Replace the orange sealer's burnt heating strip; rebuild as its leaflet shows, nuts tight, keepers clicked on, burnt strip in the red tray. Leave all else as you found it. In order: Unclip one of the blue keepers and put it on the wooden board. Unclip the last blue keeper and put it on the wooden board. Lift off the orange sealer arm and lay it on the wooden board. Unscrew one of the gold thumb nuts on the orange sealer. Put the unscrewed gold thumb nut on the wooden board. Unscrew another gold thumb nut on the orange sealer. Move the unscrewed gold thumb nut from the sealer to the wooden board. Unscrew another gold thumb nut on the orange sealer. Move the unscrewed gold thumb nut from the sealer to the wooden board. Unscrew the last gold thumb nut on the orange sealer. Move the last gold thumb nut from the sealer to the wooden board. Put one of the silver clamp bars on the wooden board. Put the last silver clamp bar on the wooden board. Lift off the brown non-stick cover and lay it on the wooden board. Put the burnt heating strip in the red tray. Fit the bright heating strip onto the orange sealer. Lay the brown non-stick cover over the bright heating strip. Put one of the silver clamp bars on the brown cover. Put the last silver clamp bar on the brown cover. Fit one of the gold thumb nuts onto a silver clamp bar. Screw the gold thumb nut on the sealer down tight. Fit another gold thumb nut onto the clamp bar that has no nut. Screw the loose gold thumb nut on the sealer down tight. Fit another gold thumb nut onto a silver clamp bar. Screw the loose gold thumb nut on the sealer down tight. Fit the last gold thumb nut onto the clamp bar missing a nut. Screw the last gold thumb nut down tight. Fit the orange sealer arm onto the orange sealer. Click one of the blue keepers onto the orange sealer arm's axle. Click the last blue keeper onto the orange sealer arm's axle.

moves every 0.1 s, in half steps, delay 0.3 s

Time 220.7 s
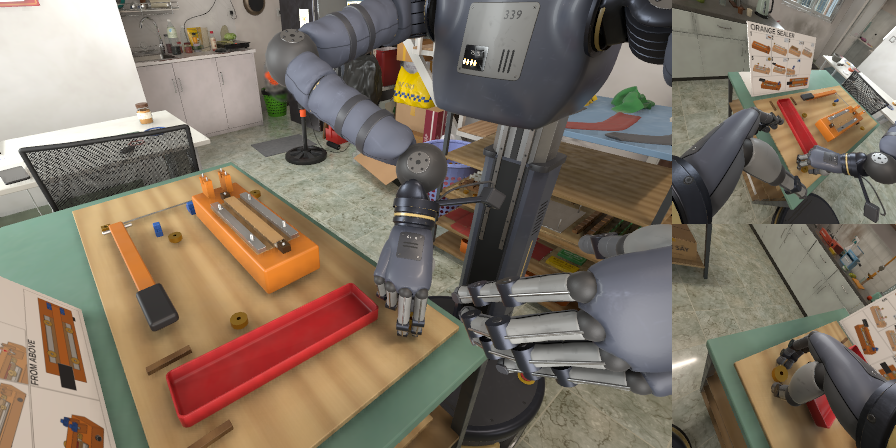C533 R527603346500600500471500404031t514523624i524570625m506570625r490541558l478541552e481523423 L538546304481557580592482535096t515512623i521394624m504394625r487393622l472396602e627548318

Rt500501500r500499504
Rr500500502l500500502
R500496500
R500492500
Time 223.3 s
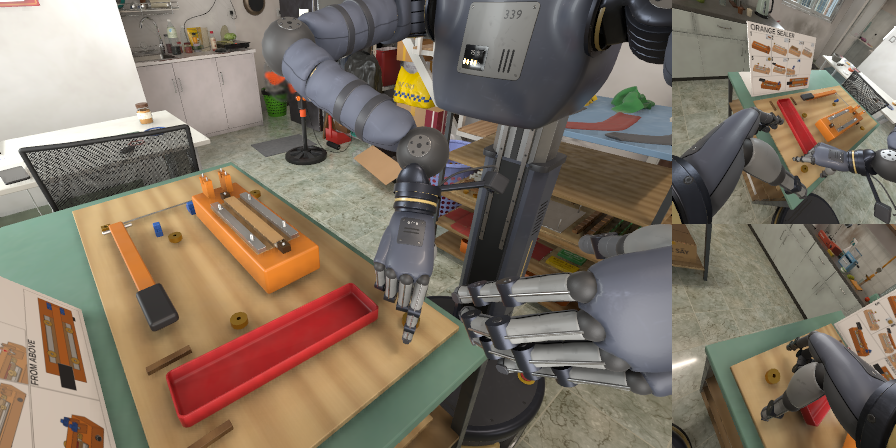C533 R526596346500600500471500404061t515496624i515600625m506544574r490540566l478539559e479519424 L538546304481557580592482535096t515512623i521394624m504394625r487393622l472396602e627548318

R444458548496514502500t501510485i501488485e460468551
R436454558496518502500t501511488i501490488e456462562
R431458562496518502500t501512494i501490496e456468574
R429464566496520502500t500510498i501490499e460474578
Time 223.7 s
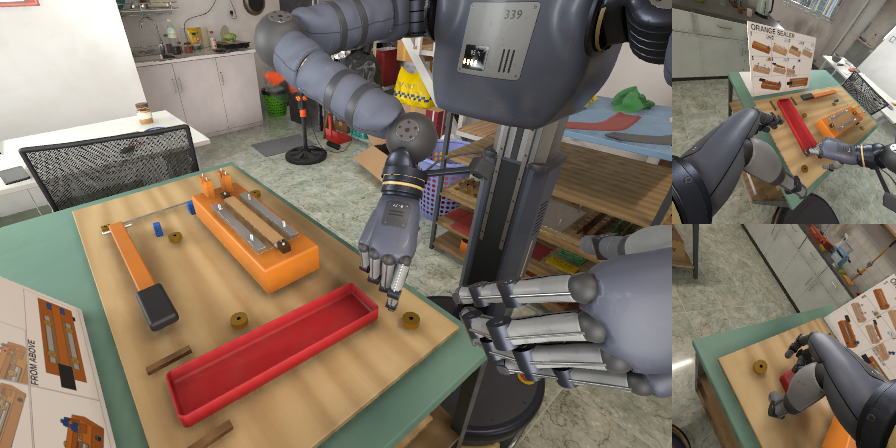C533 R518590353499600498463498407033t516513612i516579612m506544574r490540566l478539559e473515432 L538546304481557580592482535096t515512623i521394624m504394625r487393622l472396602e627548318

R425478568496520502500t501510499i501490500e465482583
R423492569496520502500t501506500i501495500e472492583
R424498570497520504500t501504500i501496500e476494586
R424500570496522505500t499494500i500497499e481498587
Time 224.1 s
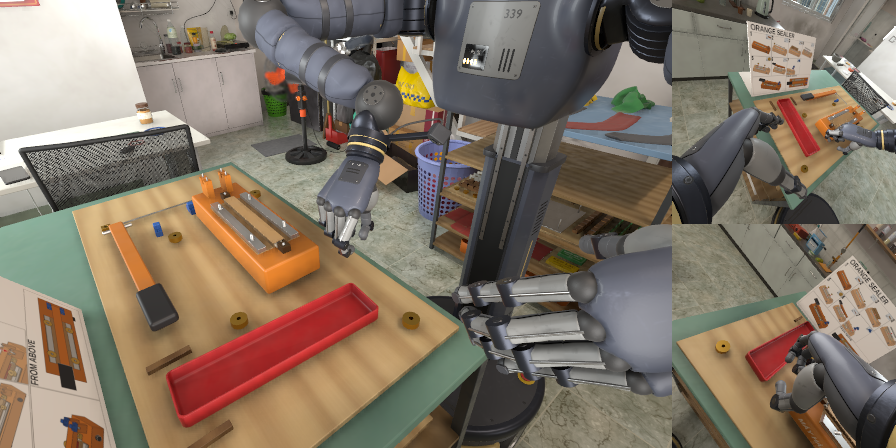C533 R502582368497600494450494414014t517526606i517567608m506544574r490540566l478539559e464509449 L538546304481557580592482535096t515512623i521394624m504394625r487393622l472396602e627548318

R423500569496522505500t499497499i500495498m500500498r500500498l501500499e487500589
R422502570497520504500t500502500i499500500m500500501r499500500l501500500e492498591
R423502569497520504500t501503500i500501501m500500501r500500501e498502590
R425504568497520504500t501502500r500500501l500500501e504504587
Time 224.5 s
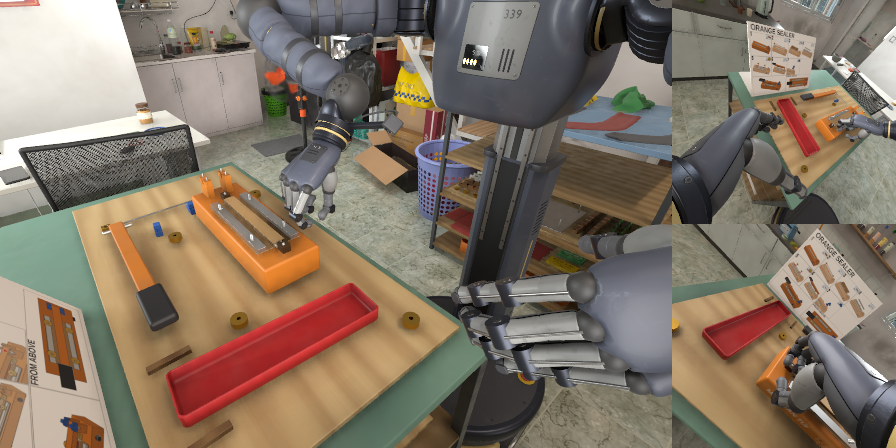C533 R485582383493599492437489423012t517526606i518562607m506544573r490540566l479539559e460509469 L538546304481557580592482535096t515512623i521394624m504394625r487393622l472396602e627548319

R437512559497518504500t500501499i500497499m500500499e506502570
R449522548497514504500t500502500i499500500m500500501e507506551
R466518530499510503500i500501500
R483510514m500500501
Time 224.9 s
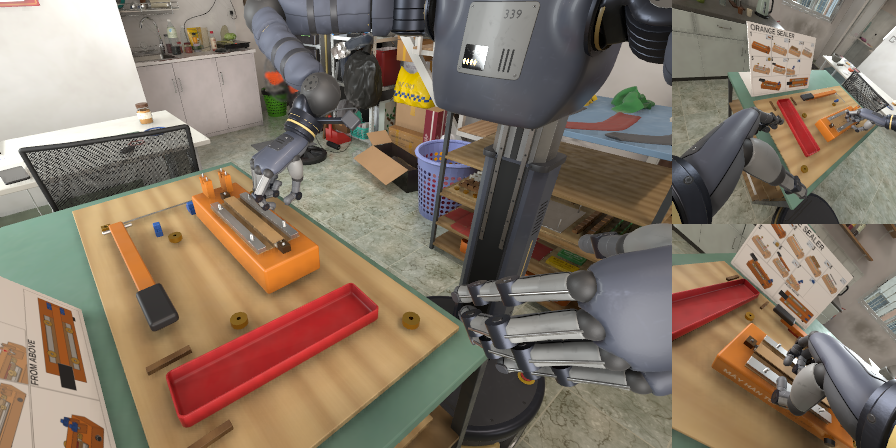C533 R469583398490599491426486434009t518529606i518563608m506543574r490540566l479539560e460509488 L538546304481557580592482535096t515512623i521394624m504394625r487393622l472396602e627548318

R494504506500502500500
hold
hold
R500500500
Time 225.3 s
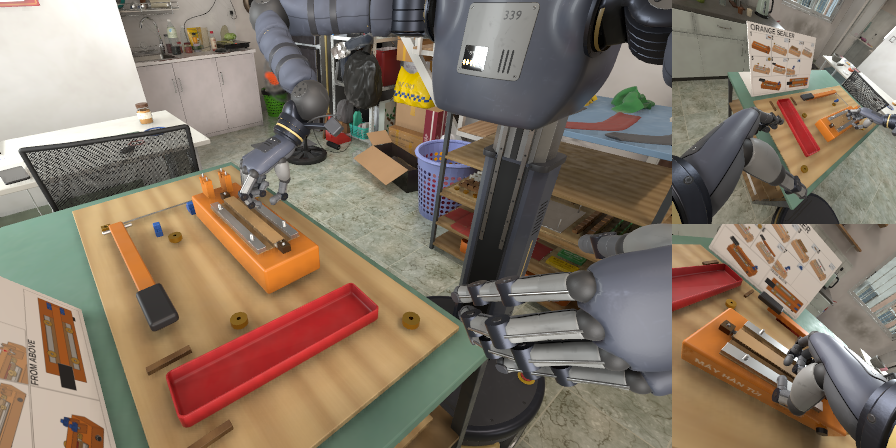C533 R464586402488599490424485437007t518531606i518564608m506543575r490540566l479539560e461510492 L538546304481557580592482535096t515512623i521394624m504394625r487393622l472396602e627548318

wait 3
R500506500
R501512502498502501500
R501520502
R501526502
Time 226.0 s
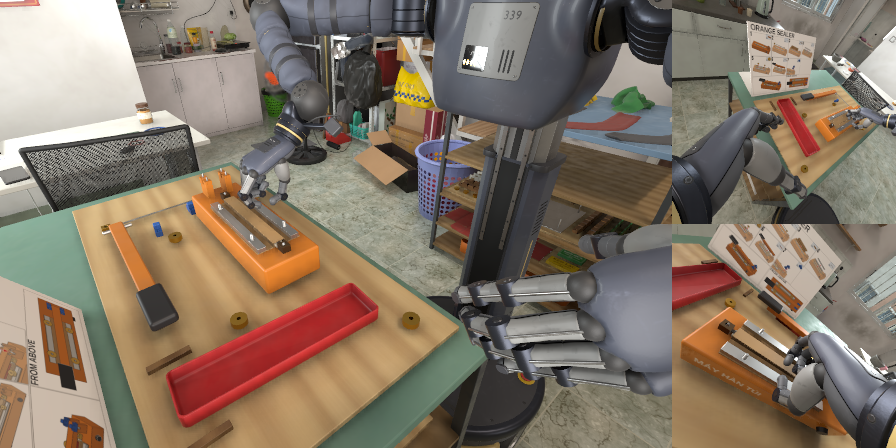C533 R464587402488599490423485437007t518531606i518564608m506543575r490540566l479539560e461510492 L538546304481557580592482535096t515512623i521394624m504394625r487393622l472396602e627548318

R501524502
R500514500
R500508500
Rt500499500i500500501
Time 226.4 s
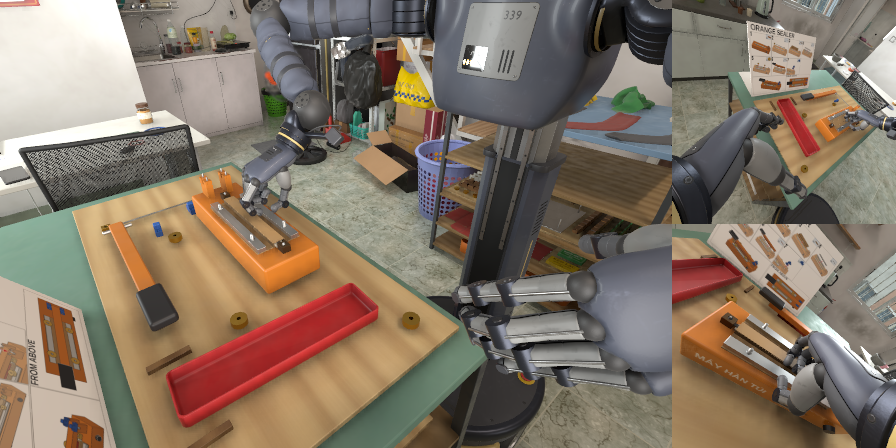C533 R464591403488599490423484438007t518531606i518564607m506543575r490540566l479539560e461514491 L538546304481557580592482535096t515512623i521394624m504394625r487393622l472396602e627548318

hold
R501508502502500499500
Rt500504500i500497501
Rt500505500i500496501
hold
R500504500t500498500i500496501
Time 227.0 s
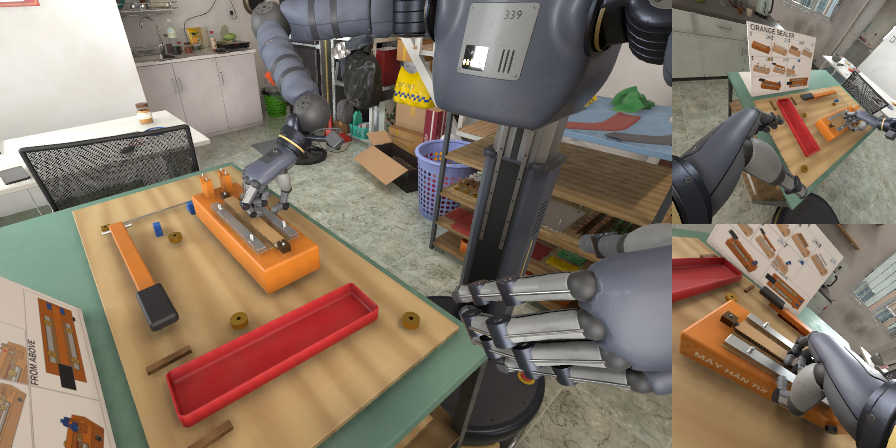C533 R464592402487599489423483438008t518530606i518563607m506543575r490540566l479539560e461514491 L538546304481557580592482535096t515512623i521394624m504394625r487393622l472396602e627548318

Rt500500499i500499500m500500499
Rt500503498i500498499m500500497r500500498l500500498
Rm500500497r500500497
R500502500t500505498i500497499m500500497r500500497l501500497
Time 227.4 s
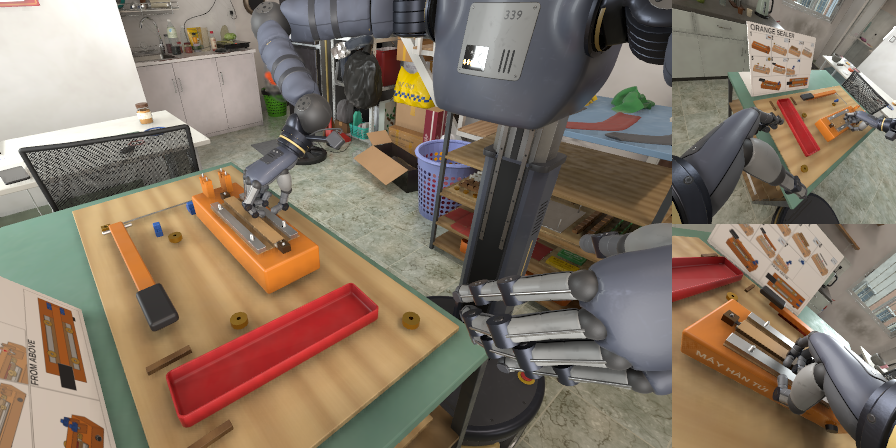C533 R464592403487599489423484438004t517532607i518560608m506543574r490540566l479539560e461514491 L538546304481557580592482535096t515512623i521394624m504394625r487393622l472396602e627548318

R500498500i501496499m500500497r500500497
R500492500t501505498i501495498m500500497r500500497l501501498
R500486500t501506498i501494498m500500497r500500497l500500498
R500480500
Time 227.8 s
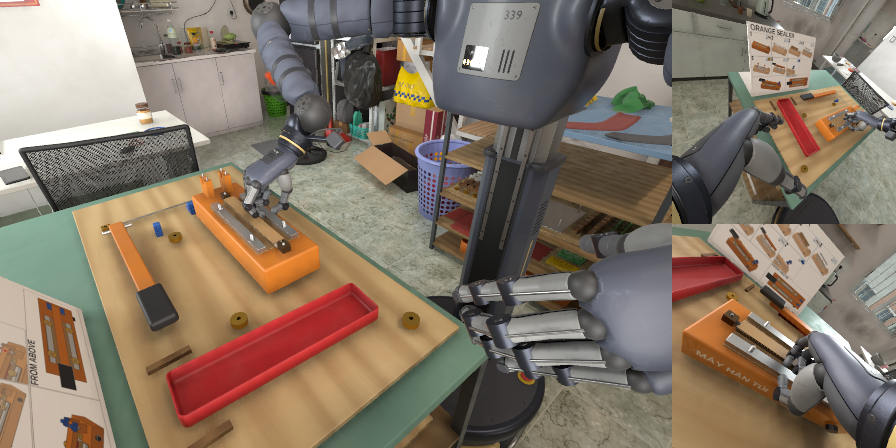C533 R464592403488599490423484438004t517533606i518560607m506543571r490540563l479539557e461514491 L538546304481557580592482535096t515512623i521394624m504394625r487393622l472396602e627548318

R501480502t501507497i501494497m500500497r500500497l500500498
R500478500
R500476500i501494497m500500497r500501498l500501498e500482500
R500480500
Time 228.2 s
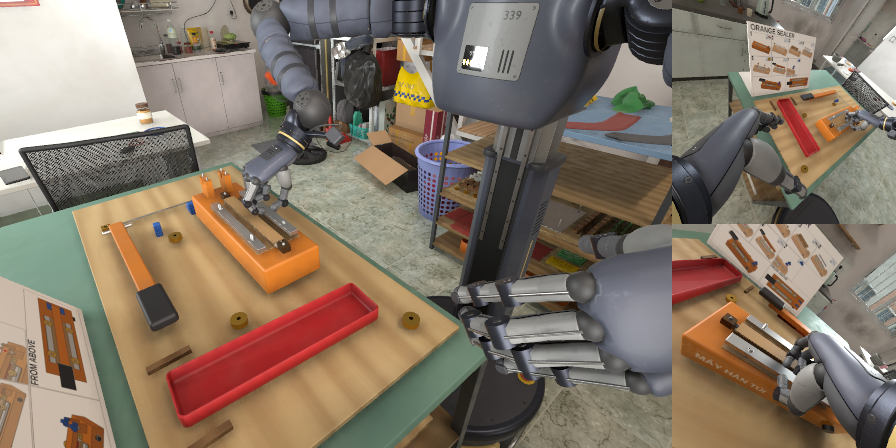C533 R464589403488599490423484438004t518533607i518560608m506543567r490540560l479539555e461512492 L538546304481557580592482535096t515512623i521394624m504394625r487393622l472396602e627548318

R502486499
Rm500501499r499501499l500501499
hold
hold
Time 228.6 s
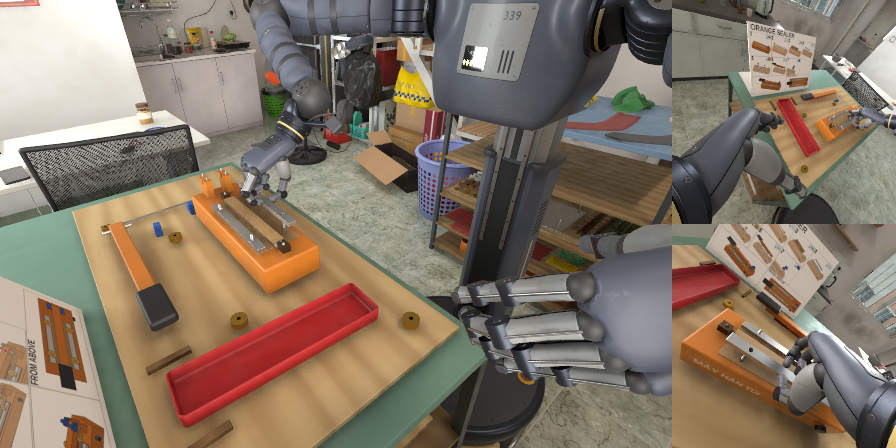C533 R464584403488599490423484438004t518533607i518560608m506543564r490541558l478540552e461509493 L538546304481557580592482535096t515512623i521394624m504394625r487393622l472396602e627549318

Rm500501499r500501499l500501499
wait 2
R501498506
R506498515
R516498534
R527502554500498500500
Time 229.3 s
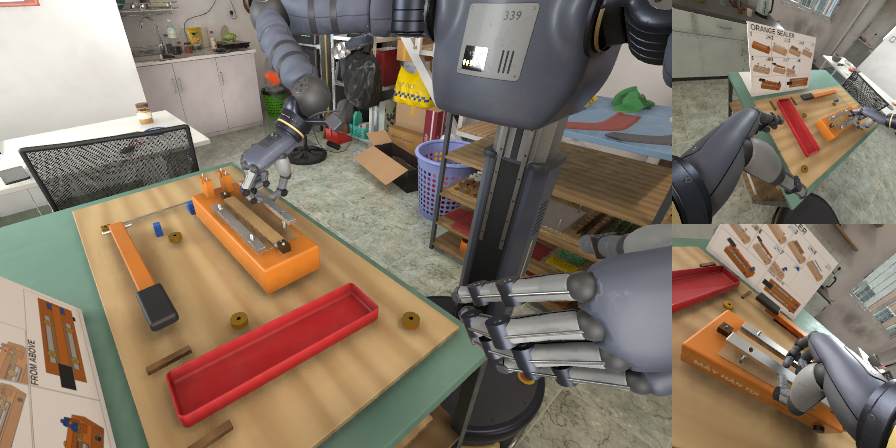C533 R464584403488599490423484438005t518533607i518560608m506545562r490542556l478542551e461509493 L538546304481557580592482535096t515512623i521394624m504394625r487393622l472396602e627549318

R531516565
R532534567500498500500e521518555
R527558554500498500500e514522534
R520578537e510540518
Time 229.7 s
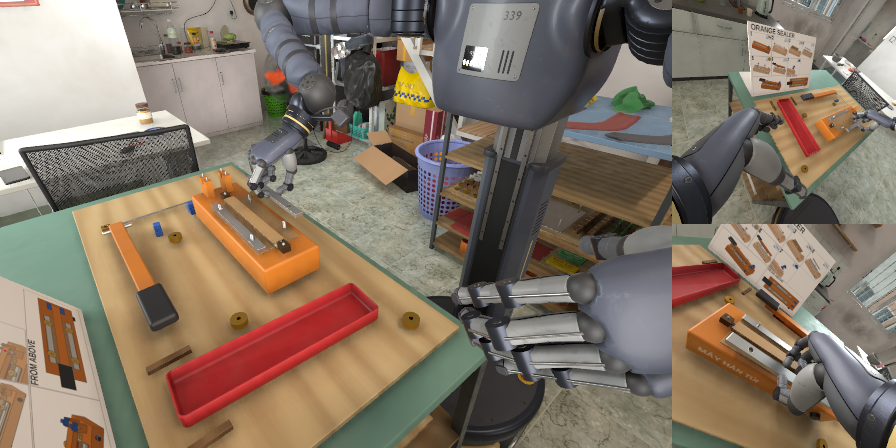C533 R468584412488599490424484438005t518533607i518560608m506545562r490542556l478542551e464511504 L538546304481557580592482535096t515512623i521394624m504394625r487393622l472396602e627549318

R511576524e508546511
R507560517499498498500
R506542511
R503526505500500500500
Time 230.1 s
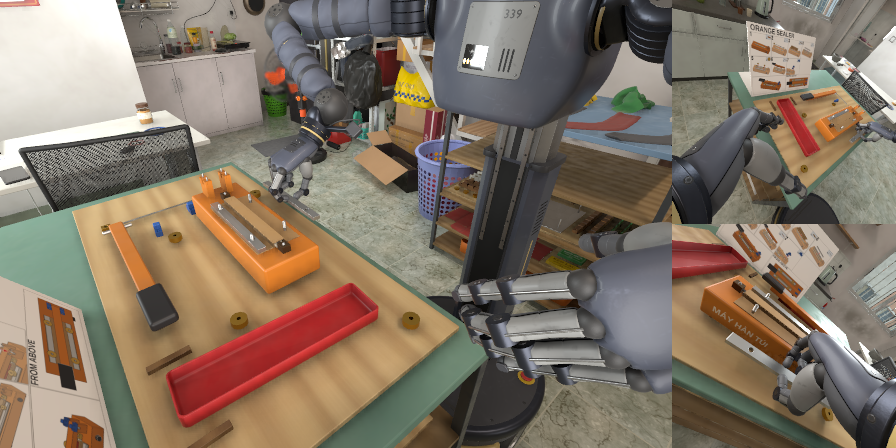C533 R474598422488599490424484437005t518533607i518560608m506545562r490542556l478542551e467519509 L538546304481557580592482535096t515512623i521394624m504394625r487393622l472396602e627548318

R500516500
R500510500
hold
hold
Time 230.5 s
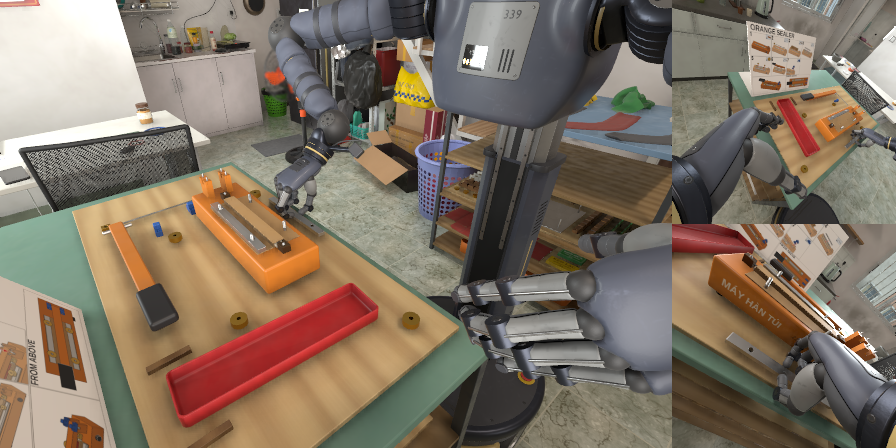C533 R474607424488599489425484436005t518533607i518560608m506545562r490542556l478542551e468523508 L538546304481557580592482535096t515512623i521394624m504394625r487393622l472396602e627548318

R500500500
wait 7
Rt500505498i501495497
Rt500501499i500498499
Rt500499500i500501500
Rt500497500i500503500
Rt500496501i499504500
Rt500496500i499505500m500500501r500500501l500500501
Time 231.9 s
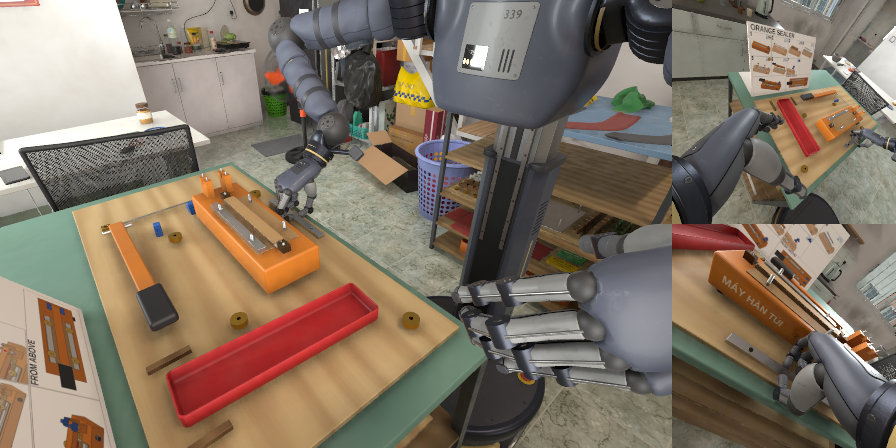C533 R474607424488599489424484436005t518533606i518560608m506545562r490542556l478542551e468523508 L538546304481557580592482535096t515512623i521394624m504394625r487393622l472396602e627548318

Rt500498500m500499505r500500503l501498503
Rm500498507r500499503l501498506
Rm500498508r500498507l500499503
Rm500500506r500499505l501498503
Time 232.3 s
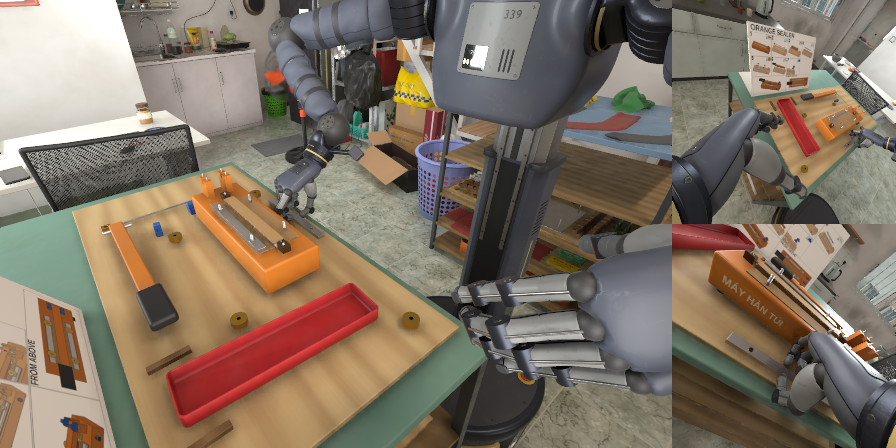C533 R474607424488599489424484436011t518528607i517565608m506545563r490542557l478542551e468523508 L538546304481557580592482535096t515512623i521394624m504394625r487393622l472396602e627548318

R500498500m500501504l501498503
R500494500r500500502l501499503
R500486500r500500502
R499464498m500500501
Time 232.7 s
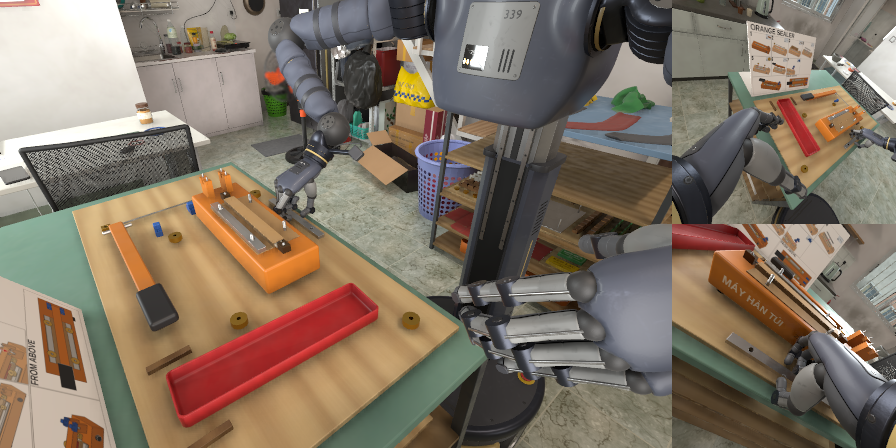C533 R474607424488599489424484436011t518528607i517566608m506543572r490540563l479539557e468523508 L538546304481557580592482535096t515512623i521394624m504394625r487393622l472396602e627548318

R493442492502500499500r500500501l500500501
R485426481503500496500
R475424466506500494500e490458490
R455448442513502486500e475456450
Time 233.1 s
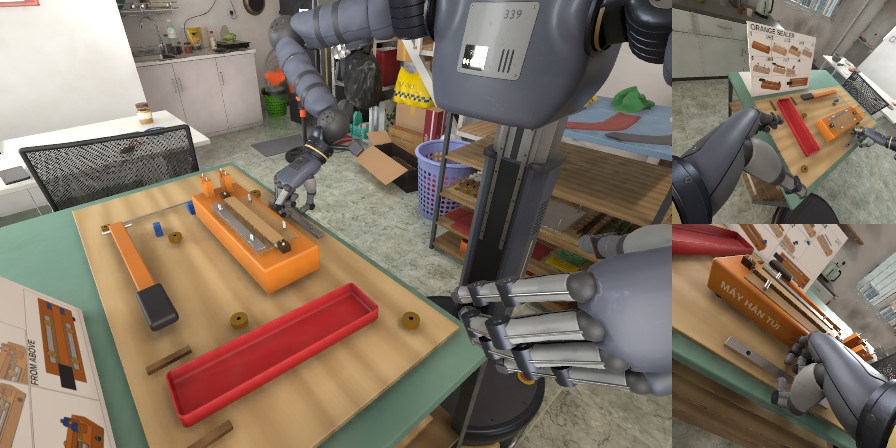C533 R474601424489599489424484436012t518528607i517566608m506544574r490541565l479539559e468519510 L538546304481557580592482535096t515512623i521394624m504394625r487393622l472396602e627548318

R440474423517502482500e468460420
R436486412516502480500
R438490415516502482500
R447494427514502483500
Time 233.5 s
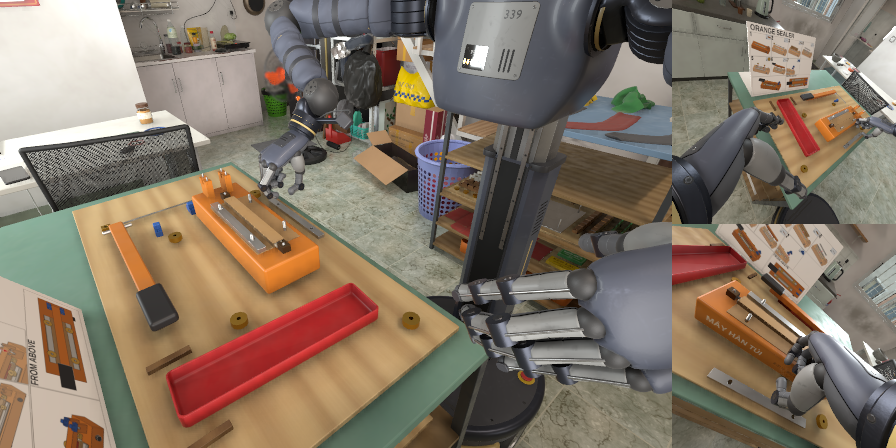C533 R466588414496600496423494436012t518528607i517566608m506544574r490540566l479539560e464510501 L538546304481557580592482535096t515512623i521394624m504394625r487393622l472396602e627548318

R457496441511502487500
R474496464505500493500e497490456
R486498483501500497500
hold
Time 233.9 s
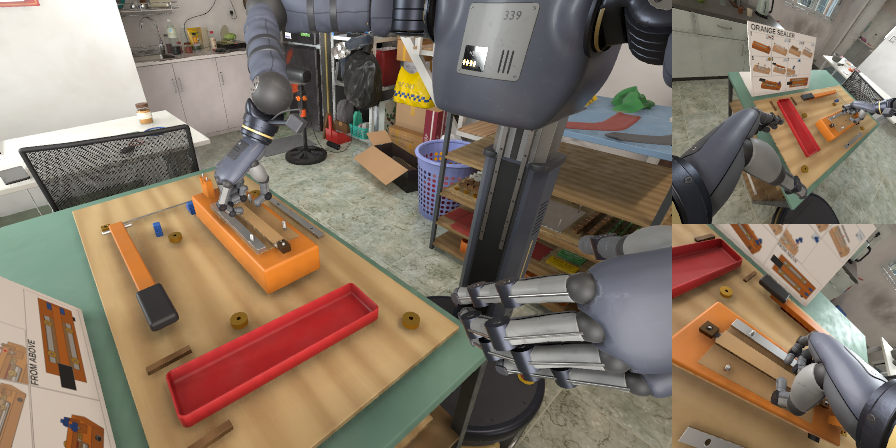C533 R454587397510599508423513438012t518528607i517566608m506544574r490540566l479539560e460507483 L538546304481557580592482535096t515512623i521394624m504394625r487393622l472396602e627548318

R500500500
R501500502500500500500
hold
hold
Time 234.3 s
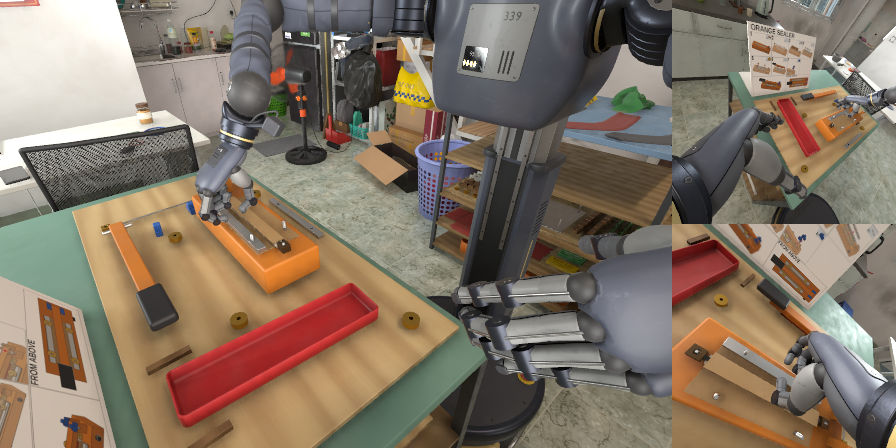C533 R451586393512599510423515438012t518528607i517566608m506544574r490540566l479539560e460506480 L538546304481557580592482535096t515512623i521394624m504394625r487393622l472396602e627549318

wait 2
R500506500t500502500
R500514500t500503499i501497499m500500499r500500499l500500499
R500522500t500502500i501497500m500500501r500499500l500501500
R500526500t500501499i500498499m499500500r500499500
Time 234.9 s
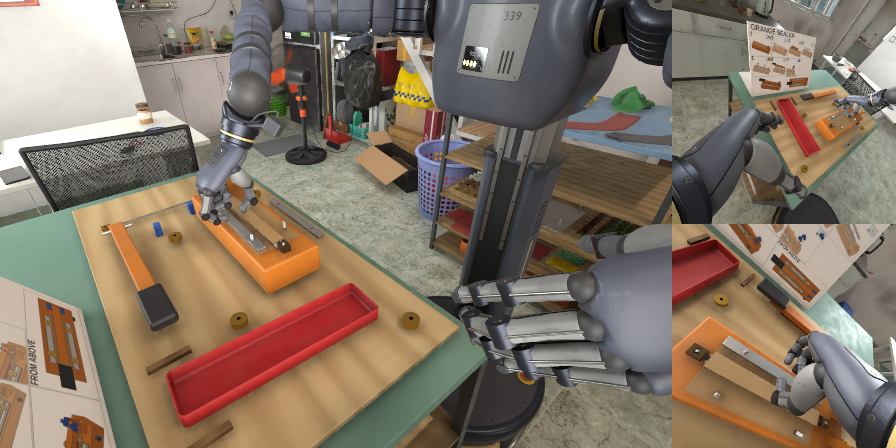C533 R451587393512599510423515438011t518528607i517566608m506544574r490540566l479539560e460506480 L538546304481557580592482535096t515512623i521394624m504394625r487393622l472396602e627549318

R500522500t500501500i500499500m500500501r500500501l501500501
R500516500t500501499i500498499m500500499r500501500l501500500
R500506500500502500500t500499501i500501501m501500500
Rt500499501i500500501
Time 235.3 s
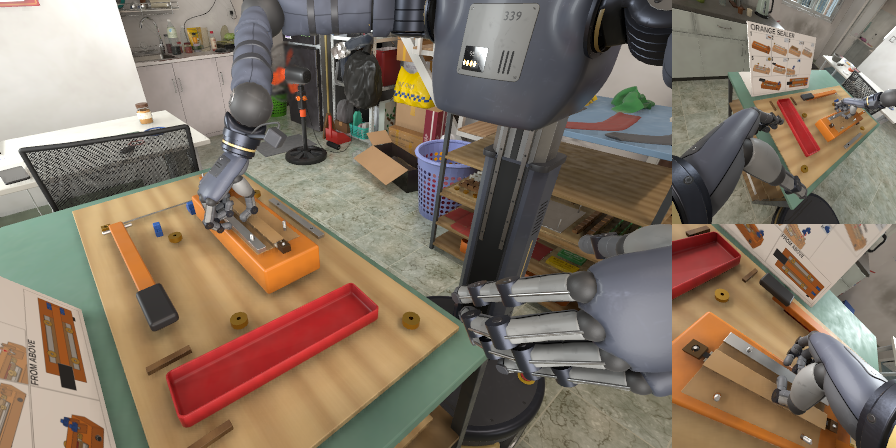C533 R451592393512599510423516438008t518531606i518563607m506544574r490540566l479539560e460509479 L538546304481557580592482535096t515512623i521394624m504394625r487393622l472396602e627549318

R501504502m500500501
Rt500499502
Rt500503502i500496500
Rt500504501i500495500
Rt500501501i500495500
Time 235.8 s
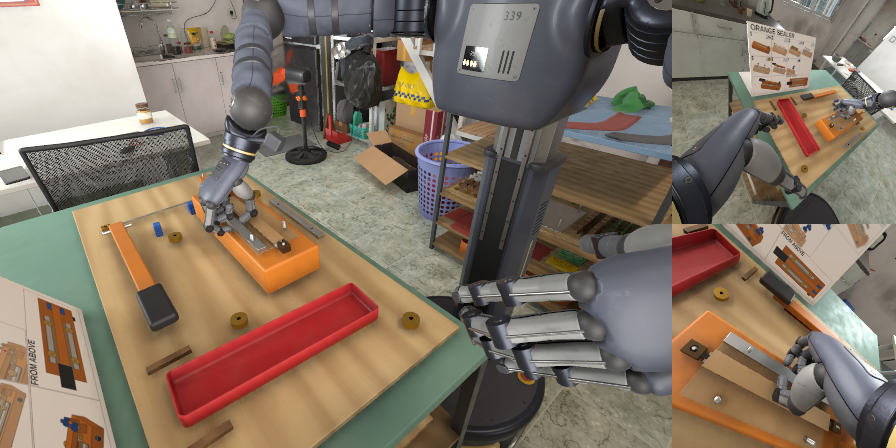C533 R451592393512599510423516439007t517532605i518563608m507543574r490541566l479539559e460509479 L538546304481557580592482535096t515512623i521394624m504394625r487393622l472396602e627549318

Rt500499500i500499499
Rt501501499i501496498m500500499r500500499l500500499
Rt501503498i501496497m500500497r500500497l500500497
Ri501496498
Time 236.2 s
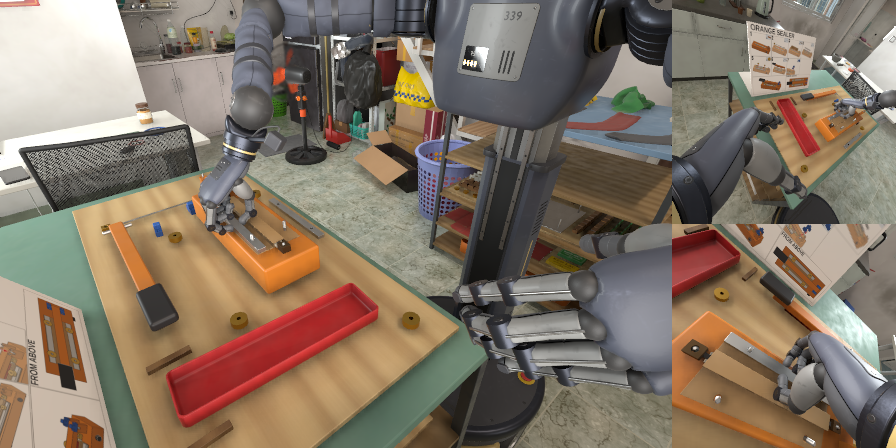C533 R451592393512599510423515439004t517533606i518560609m506543575r490541566l479539559e460509479 L538546304481557580592482535096t515512623i521394624m504394625r487393622l472396602e627549318

R501502502m500500497r500500497l500500498
R500498500m500500497r500500497l500501498
R500492500m500500497
R500486500
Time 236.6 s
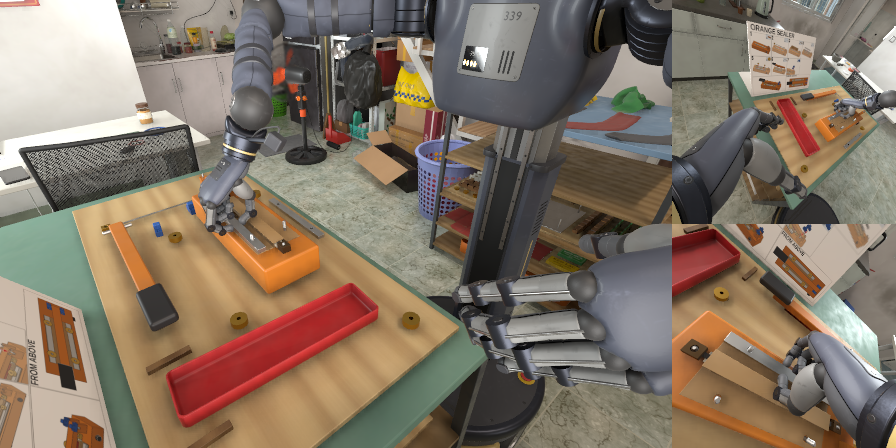C533 R451592393512599510423515439004t518533605i518561608m507544571r490540563l479540557e460509479 L538546304481557580592482535096t515512623i521394624m504394625r487393622l472396602e627549318

R500482500t500505498i501494497m500500497r500501498l500500498
R500478500
R500476500t500506498i501493497m500500497r500501498l500501498
R500476500m500500497r500501498l500501498e500482504
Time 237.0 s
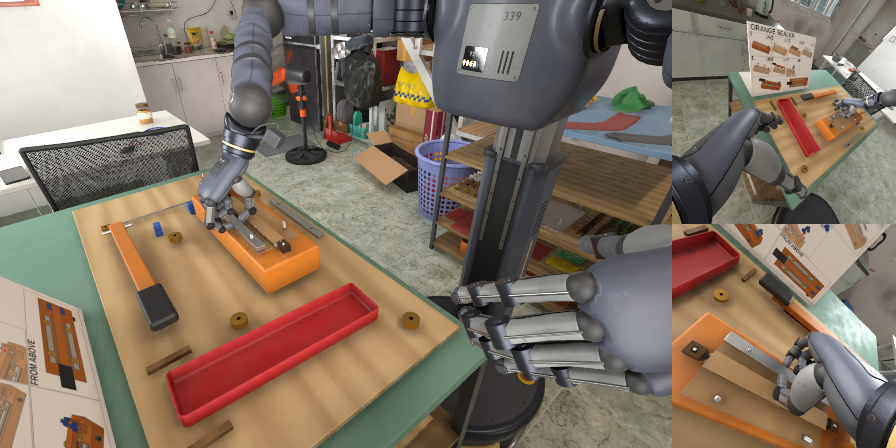C533 R451590393512599510423516439004t518533606i518560608m507544568r490541560l478540555e460508479 L538546304481557580592482535096t515512623i521394624m504394625r487393622l472396602e627549318

R500480500
R500486500t500507497m500501498r499501498l500501498
hold
hold
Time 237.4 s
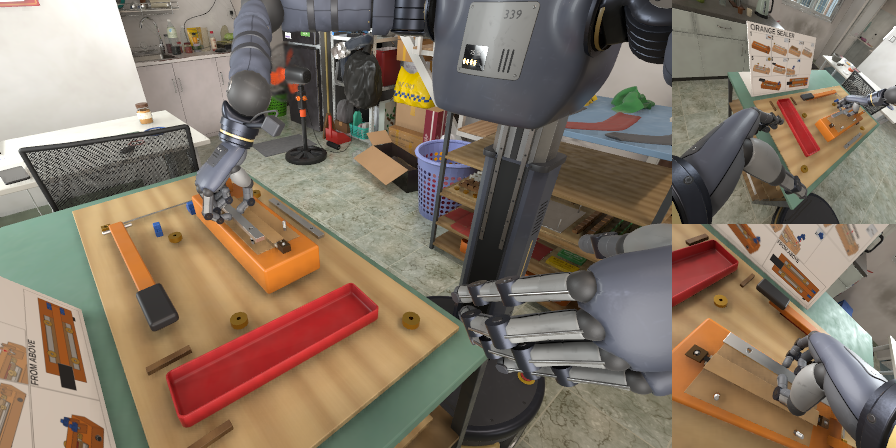C533 R451585393512599510423515439004t518533607i518559608m507544564r490542558l478541552e460505480 L538546304481557580592482535096t515512623i521394624m504394625r487393622l472396602e627548319

hold
hold
hold
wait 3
R501500497
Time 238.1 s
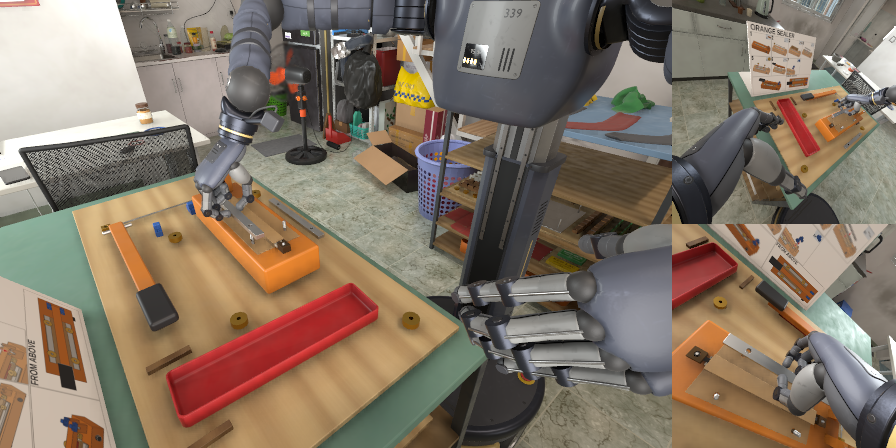C533 R451584393512599510423516439004t518533607i518560608m507545563r490542556l478542551e460505480 L538546304481557580592482535096t515512623i521394624m504394625r487393622l472396602e627548319

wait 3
R504496500
R515492499
R535484493
R557480487
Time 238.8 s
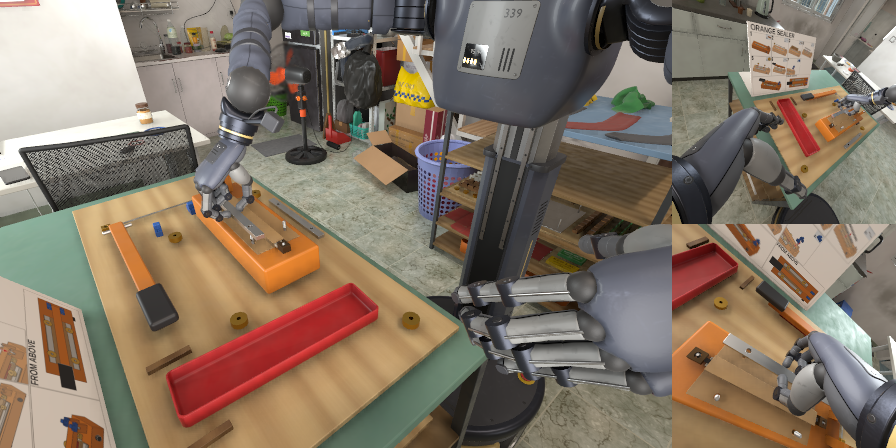C533 R452584393512599510423516439004t518533607i518560608m507545563r490542556l478542551e460505480 L538546304481557580592482535096t515512623i521394624m504394625r487393622l472396602e627548319

R579486482499500498500
R593494479e501496461
R599498476499500498500e502496449 Le500502500
R599500476e504502441
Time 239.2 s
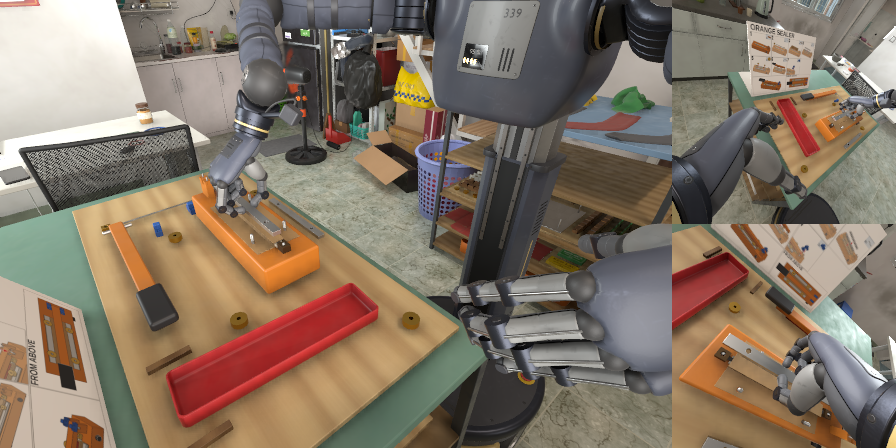C533 R463581390513599509423515439004t518533607i518560608m507545563r490542556l478542551e460504477 L538546304481557580592482535096t515512623i521394624m504394625r487393622l472396602e627548319

R601506477499500498500e505506438
R598516479
R587534480499498498500
R579558482
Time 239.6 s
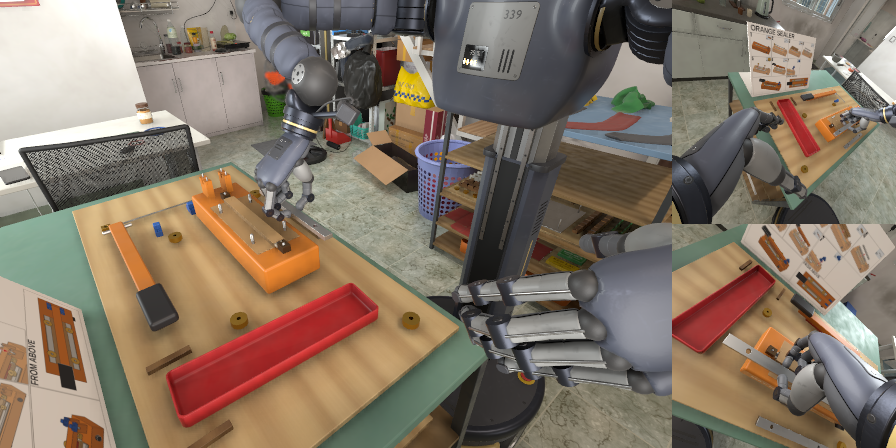C533 R486581385513599508423516439004t518533607i518560608m507545563r490542556l478542551e461505464 L538546304481557580592482535096t515512623i521394624m504394625r487393622l472396602e627548318

R569572485499500498500
R560574486e523556446
R551564489e524548455
R539552492499500498500e521540468
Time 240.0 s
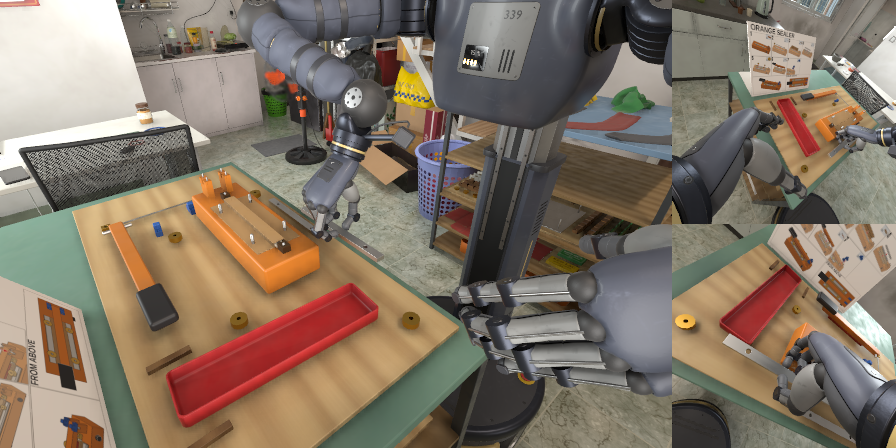C533 R504593381514599508423516438004t518533607i518560608m507545563r490542556l478542551e464515449 L538546304481557580592482535096t515512623i521394624m504394625r487393622l472396602e627548318

R523540497e514530483
R509528500e509518491
R503516501
R500510500498500501500
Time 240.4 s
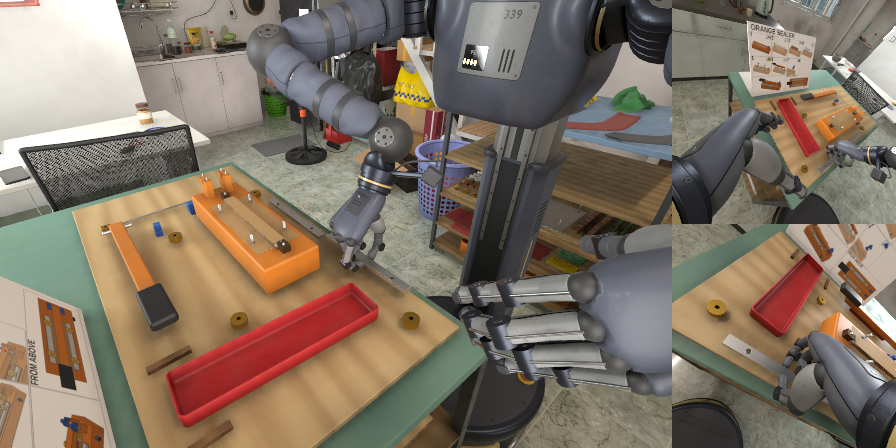C533 R512605379515599508423517438004t518533607i518560608m507545563r490542556l478542551e469524442 L538546304481557580592482535096t515512623i521394624m504394625r487393622l472396602e627548318

R500504500
hold
hold
R500500500
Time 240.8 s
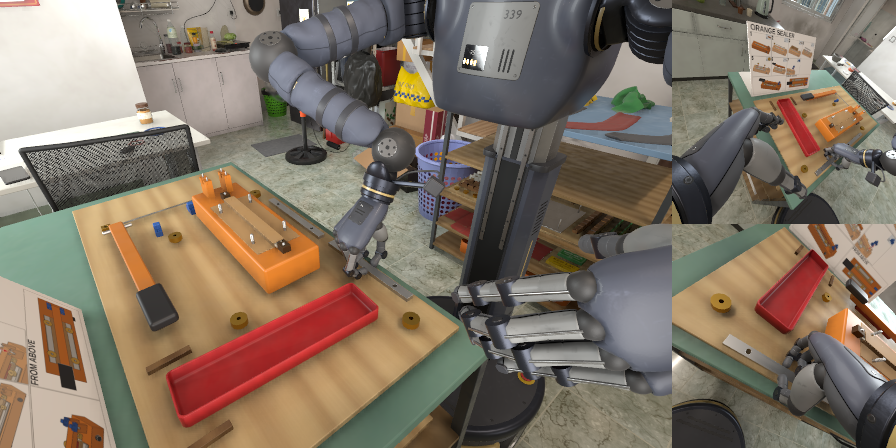C533 R513607378515599507423516438004t518533606i518560608m507545563r490542556l478542551e469525441 L538546304481557580592482535096t515512623i521394624m504394625r487393622l472396602e627548318

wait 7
Ri501494497r500501499
Rt500503499i500497499
Rt500499500i500501500r500499500
Rt500498500i500502500r500499501
Rt500497500i500503500
Rt500495501i499506500m500500501r500500501l500499501
Rt499490500i498511499m500499505r500500503l500500503
Rm500500506r500499504l500499503
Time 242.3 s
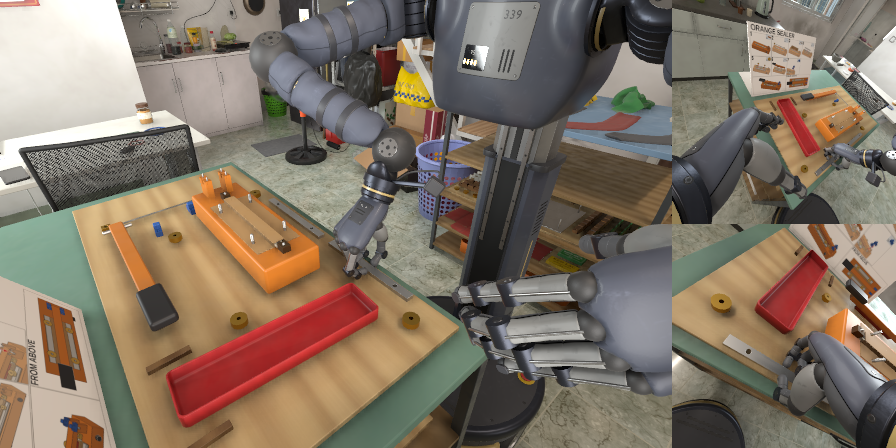C533 R513607378515599507423516438006t517531606i518561608m507545563r490542556l478542551e469525441 L538546304481557580592482535096t515512623i521394624m504394625r487393622l472396602e627548318

Ri499508500m500500506r500497504l501498505
Rm500500506r500499505l501499503
Ri500503500r500500504l500500503
Rm500500503r500501503l500500502
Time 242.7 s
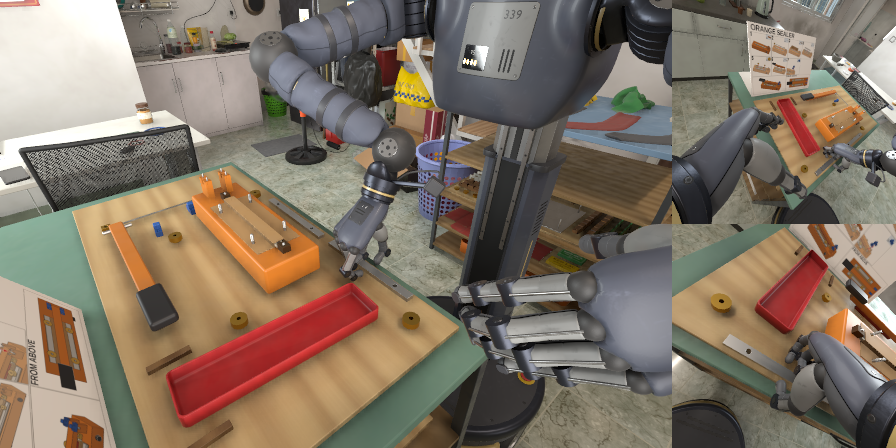C533 R513607378515599507423516438021t517522606i517571607m507544568r490541560l478541554e469525441 L538546304481557580592482535096t515512623i521394624m504394625r487393622l472396602e627548318

Rr500500502
R500498500r500500502
R498494501i499500500l501500501
R495478503i500498500
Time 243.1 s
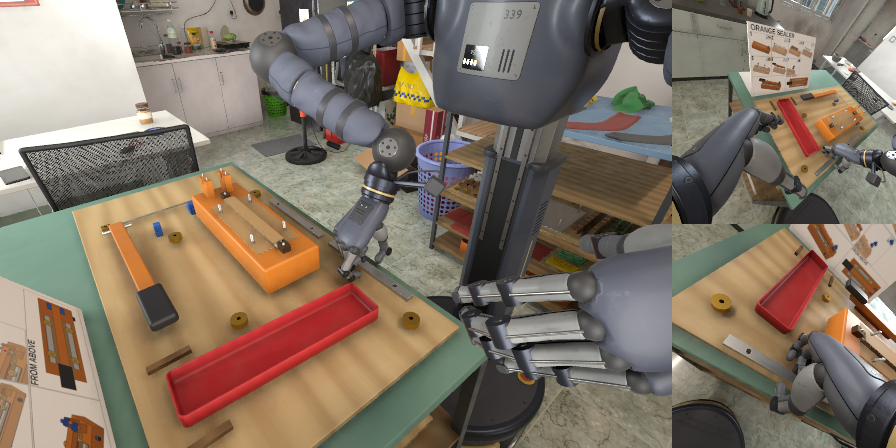C533 R513607378515599507423516438023t516521606i517574607m507544574r490540565l478540558e469525441 L538546304481557580592482535096t515512623i521394624m504394625r487393622l472396602e627548318

R489458506l500499501
R476444511499500503500l500499501
R456434515e477448537
R441430521499500503500e474440553
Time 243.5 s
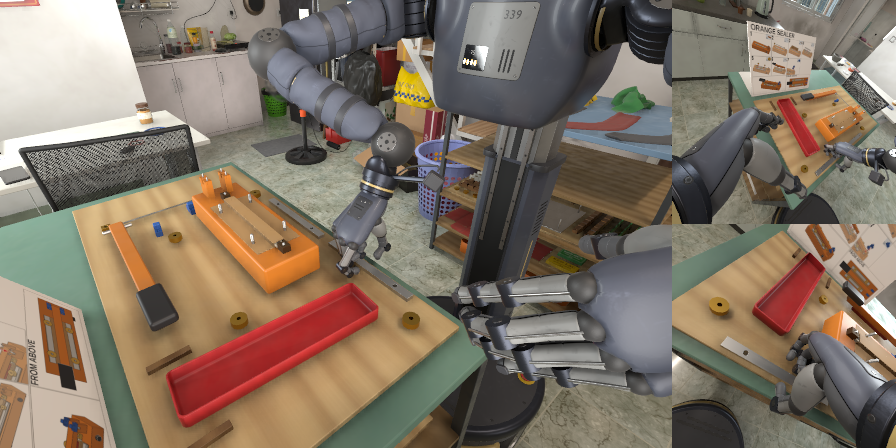C533 R511602379515599507423516438023t516521606i517573607m507544574r490540566l479540559e468522443 L538546304481557580592482535096t515512623i521394624m504394625r487393622l472396602e627548318

R435428524498500505500e473442564
R427442528497500506500e479452570
R417462531497500506500e485464577
R411482532498500505500e486476583
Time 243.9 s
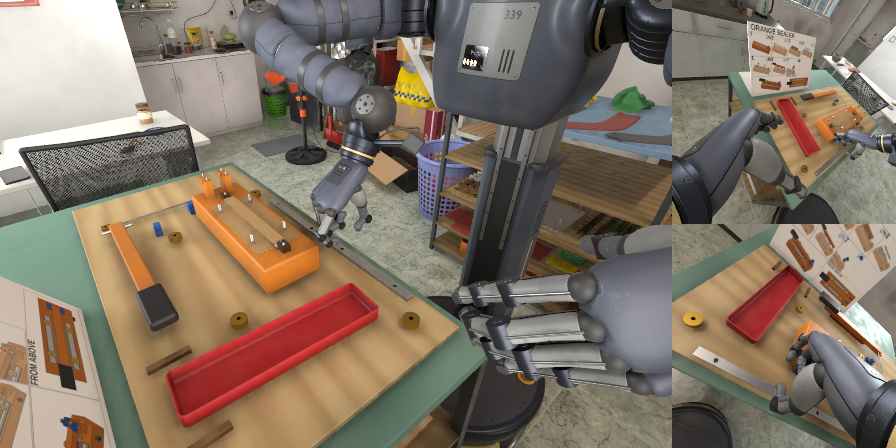C533 R499587383511599505423512438022t516521606i517573607m507544574r490540566l478539560e463510454 L538546304481557580592482535096t515512623i521394624m504394625r487393622l472396602e627549318

R407494534497500506500e492488582
R406504533496500509500
R407512534498500508500
R417512531497500506500
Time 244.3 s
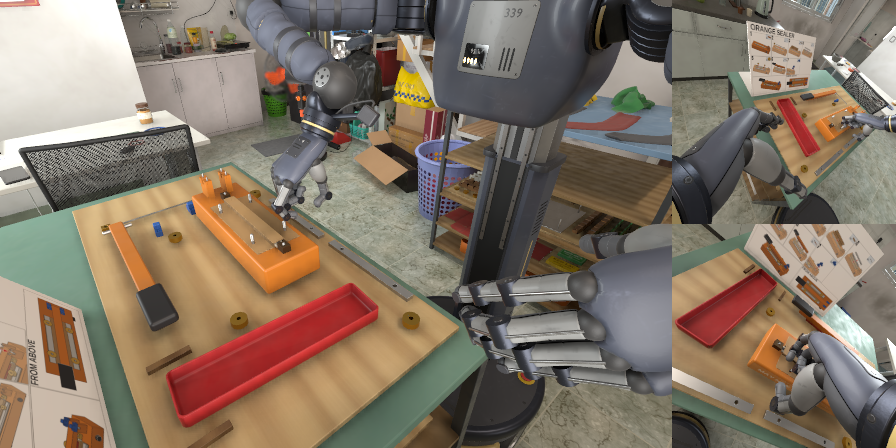C533 R480582390506600503422507438022t516521606i517573607m507544574r490540566l478539560e460504472 L538546304481557580592482535096t515512623i521394624m504394625r487393622l472396602e627548319

R430514526498500505500
R451512519498500505500e503498526
R473508510e501500515
R488502502e500500509
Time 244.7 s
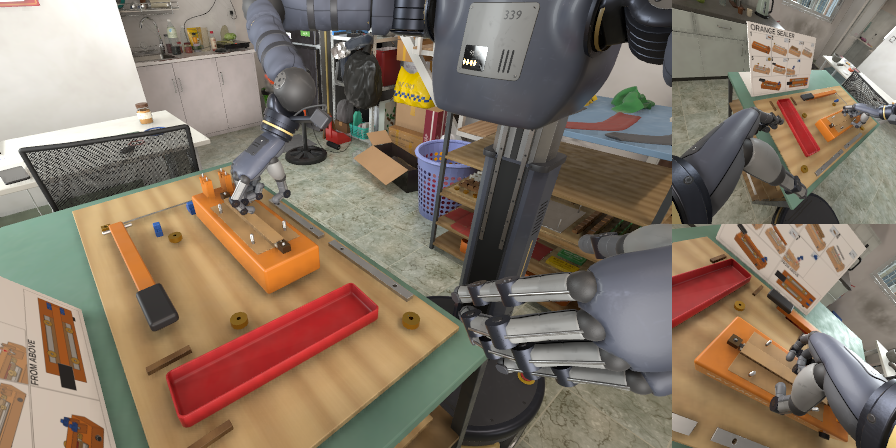C533 R461584397502600501422502437022t516521606i517573607m507544574r490540566l478539560e460506485 L538546304481557580592482535096t515512623i521394624m504394625r487393622l472396602e627548318

R496500502500500500500
hold
hold
hold
